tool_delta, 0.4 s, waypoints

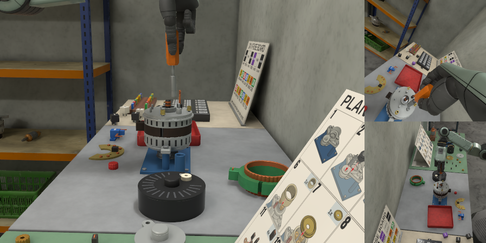R -20 29 831, 0 100 1, 11 -1 99, 19, tips 19 36 148, 32 76 150, 8 73 150, -13 51 67. Base. Camera 323, 0 25 97, 100 -2 0

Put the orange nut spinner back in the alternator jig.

R476436559501500532485t504523492i497486496m500491496r500499501 B500500500
